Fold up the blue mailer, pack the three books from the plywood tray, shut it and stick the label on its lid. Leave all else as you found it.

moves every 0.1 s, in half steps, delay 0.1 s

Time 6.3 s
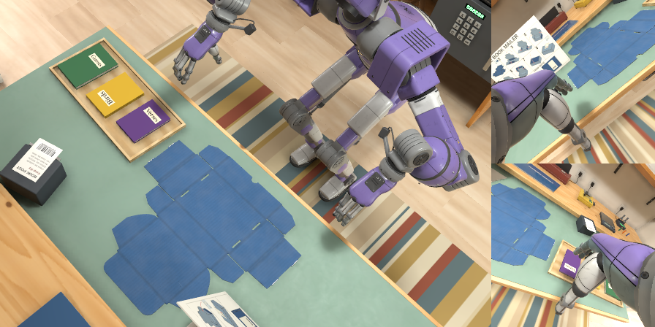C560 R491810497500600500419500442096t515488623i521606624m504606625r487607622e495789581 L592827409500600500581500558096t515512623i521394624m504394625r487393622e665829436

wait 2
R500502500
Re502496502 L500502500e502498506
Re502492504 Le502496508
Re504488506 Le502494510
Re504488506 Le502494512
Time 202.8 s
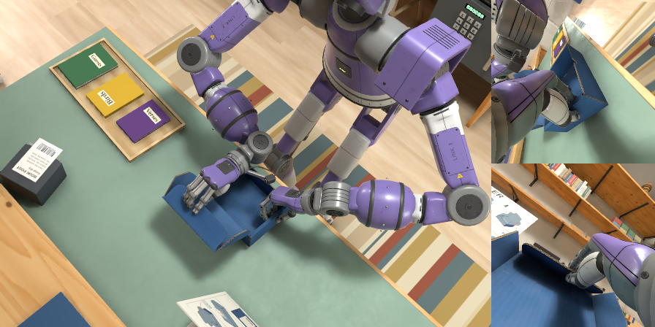C560 R492818399441559445457419460000t515539624i522551626m504552624r487551622e489796498 L544848408473593477575506434003t514464624i523447625m504444624r487441621e644787392

R528446524518500482500e484478496
R530450528516500484500e488484494
R524464522512500488500
hold
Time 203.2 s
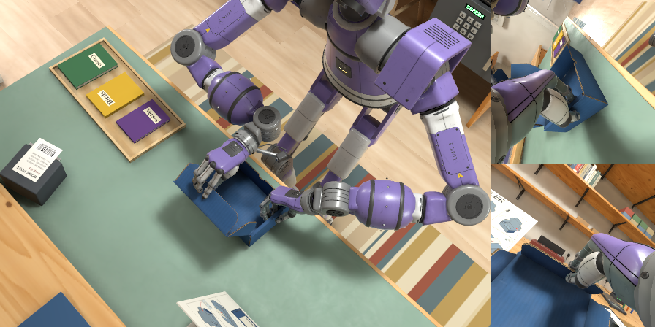C560 R498807405450572452448431450000t515538624i522551626m504552624r488551622e486792498 L544848408473593477575506434003t514464624i523447625m504444624r487441621e644787392

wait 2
R500502498
hold
Rt502514495i498490496m501497498r501496498 Lt503476490i497513494m500507497r500502500
Rt501504499i499497499m500499500r500499499 L502514498t501493498i499504499m500502499r500501500
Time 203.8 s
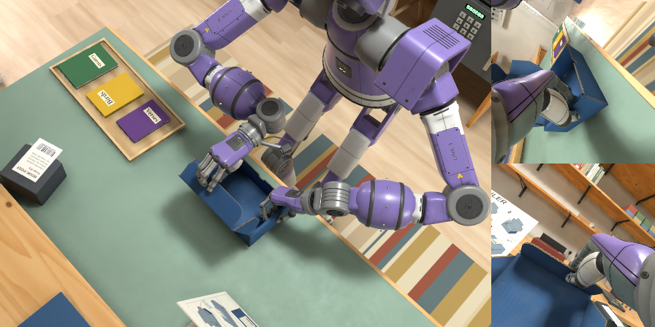C560 R500804407451574454446433449000t515538624i522551626m504552624r488551622e486791497 L544848408473593477575506434003t514464624i523447625m504444624r487441621e644787392

Rt500499500i500501500m500501500r500501500 L504506498t500501500i500499500m500499500r500499500
R502498500t500499500i500502500m499502500r500502500 L504500498t500501500i500499500m500499500r500499500
R504494504t500498500i500502500m500502500r500502500 L502494498t501502500i500499500m500499500r500498500
R506490506t500498500i500502500m500503500r500503500 L500490500500498500500t501502500i500498500m500498500r500497500
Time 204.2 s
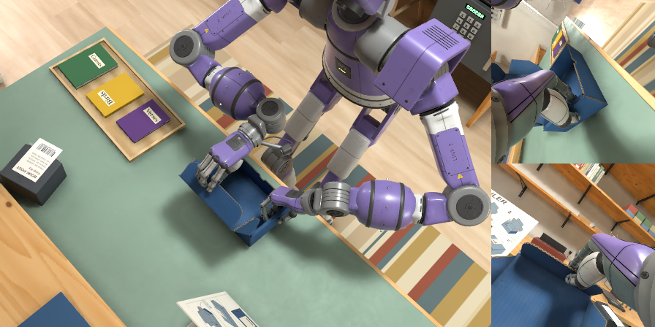C560 R500804407451575454446433449002t515536625i522553626m504553624r488553622e486791497 L544848408474594477575505434008t514466624i523444626m504442625r487440621e645787392

R506490508t500494499i500508499m500506500r500508500 L500488500t501505500i500492500m500493500r500493500
R512482512t500490500i500514500m500512501r500514500 L500490500t501511500i499486499m500488500r500489500
R518472516t500485500i499518500m500516501r500517500 L500486500t501515500i499482500m500484500r500485500
R524462522t500483500i499518500m500517501r500518499 L500468502t500516500i498482500m500484500r500483500
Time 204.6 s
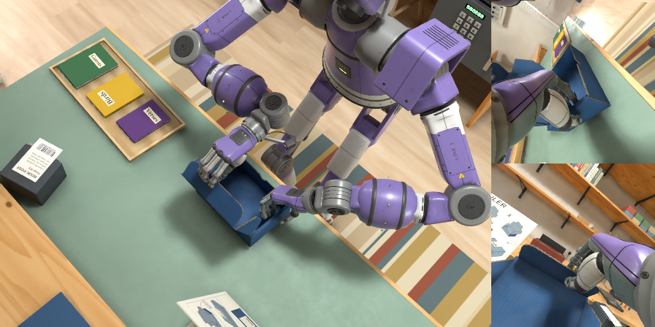C560 R502801409451574454446433449019t515529624i522563626m504562625r487563622e486791497 L544845407474594477576505435025t515474624i523434625m504433625r487431621e645786391

R526460524t500486500i499514500m500515500r500514499e500492486 L500450502t500510500r500489500
R516476516t500492500r500509500 L500442500r500496500
Rt500497500i500504500 L500448500
R500502500 L500470500
